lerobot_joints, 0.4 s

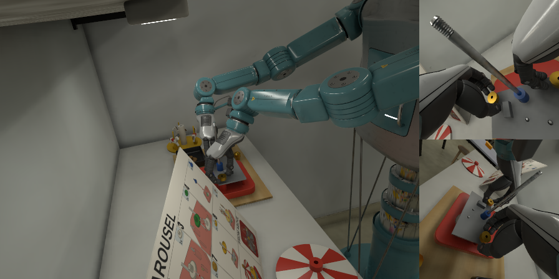R joints 65 15 -48 40 82 -71 -71, 598 -136 882, 0 0 -100, 19 98 0, 31, tips 15 24 124, 24 70 125, 6 70 125. L joints 73 -8 -88 51 32 -83 97, 583 -12 883, 0 0 -100, -86 -51 0, 31, tips 15 -24 124, 24 -70 125, 6 -69 125. Torso joints 347. Base. Camera 624 678 1338, -3 -90 -44, -99 9 -13
{"right_j1.pos": 65.3, "right_j2.pos": 14.8, "right_j3.pos": -48.4, "right_j4.pos": 40.2, "right_j5.pos": 81.9, "right_j6.pos": -71.3, "right_j7.pos": -70.6, "right_grip.pos": 32, "right_thumb_x.pos": 15.2, "right_thumb_y.pos": 24.0, "right_thumb_z.pos": 124.0, "right_index_x.pos": 24.1, "right_index_y.pos": 69.8, "right_index_z.pos": 124.9, "right_middle_x.pos": 6.1, "right_middle_y.pos": 70.0, "right_middle_z.pos": 125.0, "left_j1.pos": 73.1, "left_j2.pos": -8.0, "left_j3.pos": -87.9, "left_j4.pos": 50.9, "left_j5.pos": 31.9, "left_j6.pos": -83.0, "left_j7.pos": 97.0, "left_grip.pos": 32, "left_thumb_x.pos": 15.4, "left_thumb_y.pos": -24.1, "left_thumb_z.pos": 124.5, "left_index_x.pos": 24.2, "left_index_y.pos": -70.1, "left_index_z.pos": 124.9, "left_middle_x.pos": 6.1, "left_middle_y.pos": -69.5, "left_middle_z.pos": 125.0, "t1.pos": 346.9, "forward.pos": 0.0, "left.pos": 0.0, "turn_left.pos": 0.0}

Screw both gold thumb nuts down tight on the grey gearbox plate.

{"right_j1.pos": 65.3, "right_j2.pos": 14.9, "right_j3.pos": -48.5, "right_j4.pos": 40.4, "right_j5.pos": 81.7, "right_j6.pos": -71.3, "right_j7.pos": -70.2, "right_grip.pos": 21, "right_thumb_x.pos": 15.2, "right_thumb_y.pos": 31.5, "right_thumb_z.pos": 124.0, "right_index_x.pos": 24.1, "right_index_y.pos": 62.8, "right_index_z.pos": 124.9, "right_middle_x.pos": 6.1, "right_middle_y.pos": 62.0, "right_middle_z.pos": 125.0, "left_j1.pos": 73.1, "left_j2.pos": -8.0, "left_j3.pos": -87.9, "left_j4.pos": 50.9, "left_j5.pos": 31.9, "left_j6.pos": -83.0, "left_j7.pos": 97.0, "left_grip.pos": 20, "left_thumb_x.pos": 15.4, "left_thumb_y.pos": -32.6, "left_thumb_z.pos": 124.4, "left_index_x.pos": 24.2, "left_index_y.pos": -63.1, "left_index_z.pos": 124.9, "left_middle_x.pos": 6.1, "left_middle_y.pos": -61.5, "left_middle_z.pos": 125.0, "t1.pos": 346.9, "forward.pos": 0.0, "left.pos": 0.1, "turn_left.pos": 0.0}
